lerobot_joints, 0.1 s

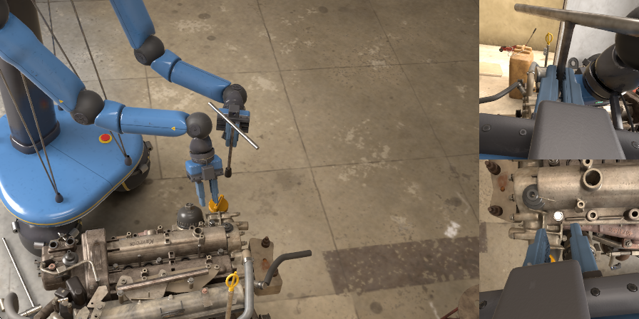R joints -23 35 65 -25 -83 57, 683 -61 591, 41 -28 -87, -57 -82 0, 28. L joints 5 19 72 100 -64 -93, 665 65 721, 51 -84 16, -86 -52 0, 9. Torso joints 382. Camera 1312 -1046 2103, -32 58 -75, 82 56 8
{"right_j1.pos": -23.1, "right_j2.pos": 34.8, "right_j3.pos": 64.7, "right_j4.pos": -25.1, "right_j5.pos": -83.4, "right_j6.pos": 57.5, "right_grip.pos": 30, "left_j1.pos": 4.5, "left_j2.pos": 19.2, "left_j3.pos": 72.1, "left_j4.pos": 99.8, "left_j5.pos": -63.5, "left_j6.pos": -93.3, "left_grip.pos": 9, "t1.pos": 382.1}

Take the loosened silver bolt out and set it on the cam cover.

{"right_j1.pos": -22.3, "right_j2.pos": 35.8, "right_j3.pos": 60.2, "right_j4.pos": -25.1, "right_j5.pos": -79.8, "right_j6.pos": 58.3, "right_grip.pos": 30, "left_j1.pos": 4.5, "left_j2.pos": 19.2, "left_j3.pos": 72.1, "left_j4.pos": 99.9, "left_j5.pos": -63.5, "left_j6.pos": -93.4, "left_grip.pos": 0, "t1.pos": 382.2}
